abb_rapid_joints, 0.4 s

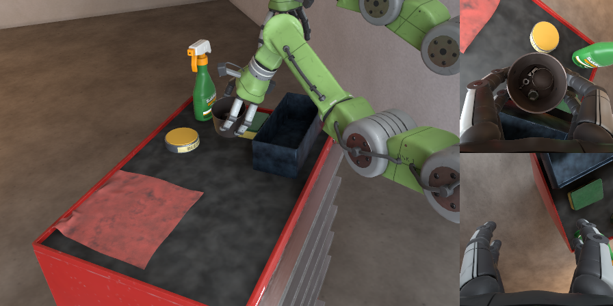R joints 25 54 44 14 121 146 31, 623 -452 1155, 0 0 -100, 42 91 0, 126, tips 18 -74 147, 18 74 147, -18 74 147, -18 -74 147. L joints -38 37 27 50 129 107 -62, 657 -155 1072, 51 -3 -86, 39 -88 26, 71, tips 18 45 147, 18 -42 147, -18 -42 147, -18 44 147. Torso joints 781. Camera 257 683 1606, 36 -74 -57, -91 -41 -4
T_ROB_R: MoveAbsJ [25.1,54.3,43.7,14.1,121.3,146.2,31.2], vmax, fine, tool0;
T_ROB_R: g_MoveTo 126.1;
T_ROB_R: Set_thumb [18.4,-73.8,146.7];
T_ROB_R: Set_index [18.4,73.6,146.7];
T_ROB_R: Set_middle [-18.4,73.7,146.7];
T_ROB_R: Set_ring [-18.4,-73.7,146.7];
T_ROB_L: MoveAbsJ [-37.8,37.5,27.3,50.1,128.6,107.4,-62.5], vmax, fine, tool0;
T_ROB_L: g_MoveTo 71.3;
T_ROB_L: Set_thumb [18.5,45.4,146.8];
T_ROB_L: Set_index [18.4,-42.0,146.8];
T_ROB_L: Set_middle [-18.4,-42.5,146.7];
T_ROB_L: Set_ring [-18.4,43.7,146.8];
Set_torso [781.0];

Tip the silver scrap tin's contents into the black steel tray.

T_ROB_R: MoveAbsJ [25.1,54.2,43.8,14.1,121.3,146.2,31.2], vmax, fine, tool0;
T_ROB_L: MoveAbsJ [-39.9,39.0,27.5,51.7,123.5,114.3,-41.4], vmax, fine, tool0;
T_ROB_L: g_MoveTo 56.3;
T_ROB_L: Set_thumb [18.4,37.4,146.6];
T_ROB_L: Set_index [18.4,-28.0,145.6];
T_ROB_L: Set_middle [-18.4,-28.5,145.6];
T_ROB_L: Set_ring [-18.4,29.4,145.7];
